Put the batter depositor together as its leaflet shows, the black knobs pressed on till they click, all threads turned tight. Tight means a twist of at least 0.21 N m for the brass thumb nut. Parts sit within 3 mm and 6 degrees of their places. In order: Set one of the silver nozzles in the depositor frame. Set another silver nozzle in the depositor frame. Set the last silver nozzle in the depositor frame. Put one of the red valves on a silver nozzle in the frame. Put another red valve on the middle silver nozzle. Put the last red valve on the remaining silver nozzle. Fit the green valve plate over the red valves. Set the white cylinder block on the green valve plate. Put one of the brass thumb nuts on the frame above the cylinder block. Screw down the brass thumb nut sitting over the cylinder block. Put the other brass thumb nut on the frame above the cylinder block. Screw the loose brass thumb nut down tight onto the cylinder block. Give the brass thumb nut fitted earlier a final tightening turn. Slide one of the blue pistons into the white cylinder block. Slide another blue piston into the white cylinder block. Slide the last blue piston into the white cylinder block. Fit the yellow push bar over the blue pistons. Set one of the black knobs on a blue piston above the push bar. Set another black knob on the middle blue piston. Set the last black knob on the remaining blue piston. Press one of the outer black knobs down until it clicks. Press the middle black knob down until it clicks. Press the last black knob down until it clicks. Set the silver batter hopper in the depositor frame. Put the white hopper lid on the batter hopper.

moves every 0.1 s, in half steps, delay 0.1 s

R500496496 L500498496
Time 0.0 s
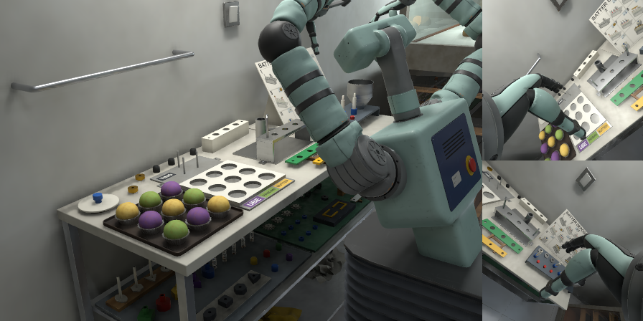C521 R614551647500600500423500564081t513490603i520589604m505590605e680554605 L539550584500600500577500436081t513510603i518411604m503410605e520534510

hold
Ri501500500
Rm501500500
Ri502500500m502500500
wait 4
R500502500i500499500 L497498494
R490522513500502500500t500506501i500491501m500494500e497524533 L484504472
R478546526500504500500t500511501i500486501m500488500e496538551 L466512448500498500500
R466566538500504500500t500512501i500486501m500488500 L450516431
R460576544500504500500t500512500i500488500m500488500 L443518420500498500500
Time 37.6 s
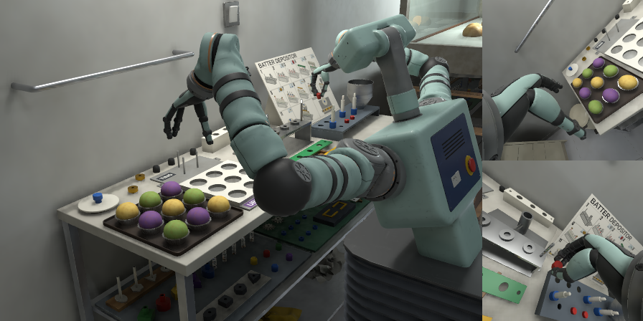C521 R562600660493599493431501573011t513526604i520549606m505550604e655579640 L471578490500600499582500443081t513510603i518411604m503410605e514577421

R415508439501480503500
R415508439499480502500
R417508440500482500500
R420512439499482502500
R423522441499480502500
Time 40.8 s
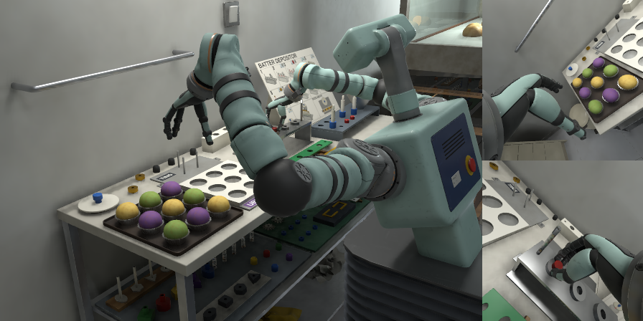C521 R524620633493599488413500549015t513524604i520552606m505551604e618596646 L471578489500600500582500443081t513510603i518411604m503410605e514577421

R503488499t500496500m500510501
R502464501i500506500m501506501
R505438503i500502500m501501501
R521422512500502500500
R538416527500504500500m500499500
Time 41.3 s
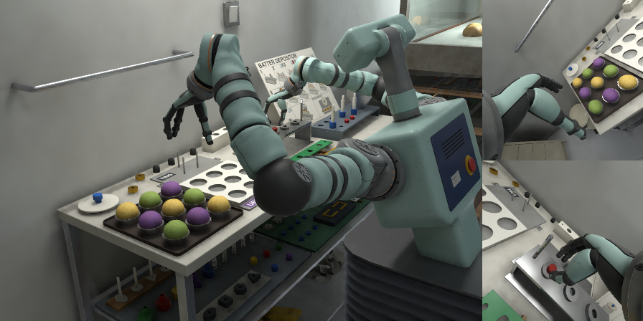C521 R524613633493599488413499549029t512519604i520560606m505561605e617593646 L471578489500600500582500443081t513510603i518411604m503410605e514577421

R558434543503508499500
R576458556504510498500
R584480563505512496500
R586496567503512495500
R586502567502512497500
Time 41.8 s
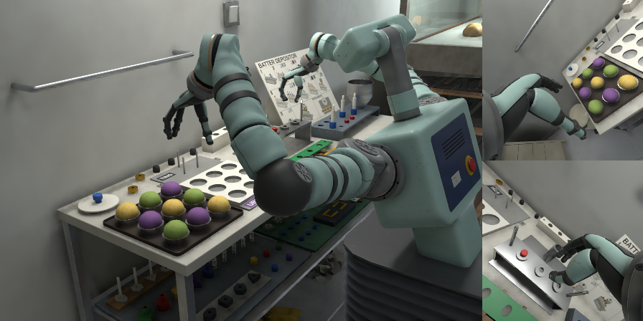C521 R541599646493599491417499556028t512519604i520560605m505560605e632584646 L471578489500600500582500443081t513510603i518411604m503410605e514577421

R587504565504512498500
R587504565505512496500
R586502567503512495500
R586502567503512495500
R587504565505512496500
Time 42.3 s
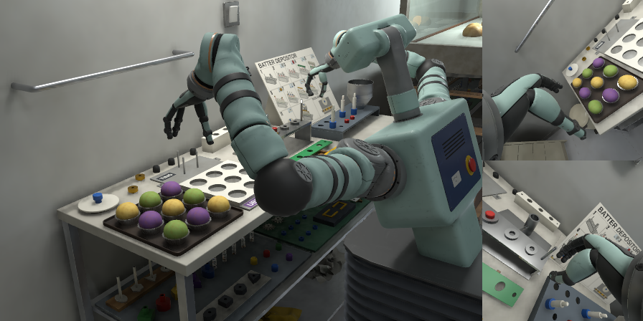C521 R565600665495600494424500565028t512519604i520560605m505560605e654580641 L471578489500600500582500443081t513510603i518411604m503410605e514577421

R587506565505512496500
R585512564505512496500
R577532559505510496500
R567552551504510498500
R552572537502510497500
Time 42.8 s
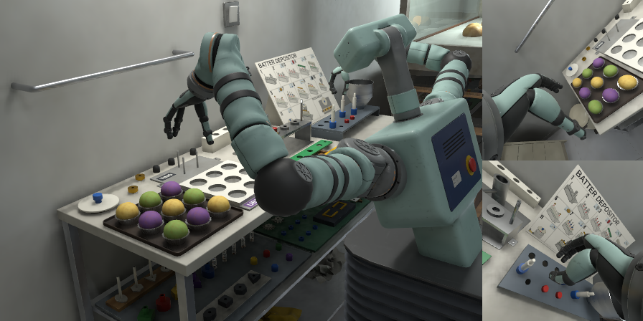C521 R588605683498600498431500573028t512519604i520560605m505560605e668573631 L471577489500600500582500443081t513510603i518411604m503410605e514577421

R535584523
R519580511
R509564505
R504534500
R501508498
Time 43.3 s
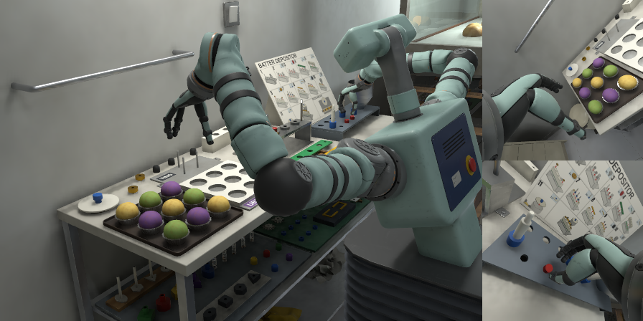C521 R596626690500600499435501576028t512519604i520560605m505560605e671571629 L471578490500600499582500443081t513510603i518411604m503410605e514577421

hold
hold
hold
R501508498502502501500
R500520496
R500520496
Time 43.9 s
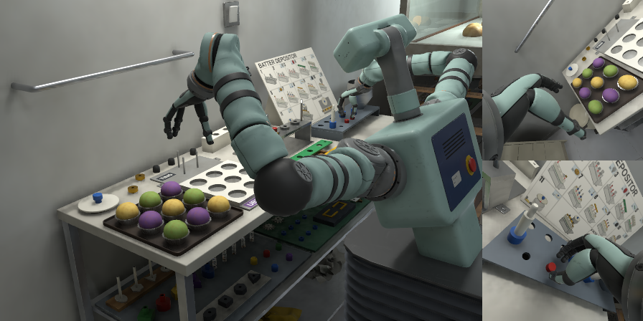C521 R596628690500600500435500576028t512519604i520560605m505560605e671572629 L471578489500600499582500443081t513510603i518411604m503410605e514577421

R499516497
R501508498
hold
hold
Rt500502500i500497500m500497500
Rt500504500i500495500m500495500
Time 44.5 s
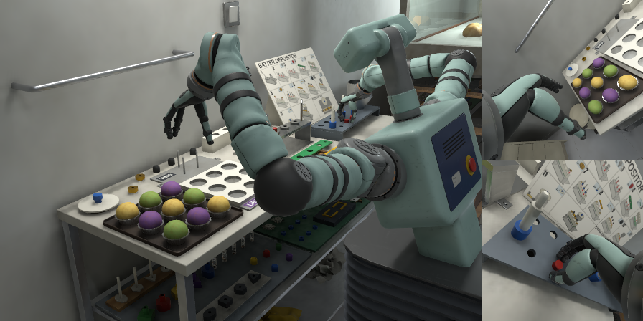C521 R596633689500600500435500576028t512519604i520560605m505560605e670572630 L471578489500600499582500443081t513510603i518411604m503410605e514577421

Rt500504500m500495500
Rt500504500i500495500m500495500
Rt500504500i500495500m500495500
Ri500495500m500495500
Rt500503500i500495500m500495500
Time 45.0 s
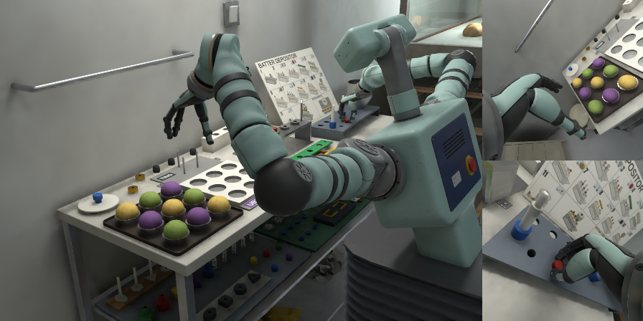C521 R596632689500600500435500576015t513524604i520552605m505552605e670572630 L471578489500600499582500443081t513510603i518411604m503410605e514577421

Rt500499500i500494500m500499500
Rt500503499i500498499m500498499
R501498498t501507498i499497498m500496498
R501494498t501512497i499497498m500495497
R501476498t501507498i499498499m500497498
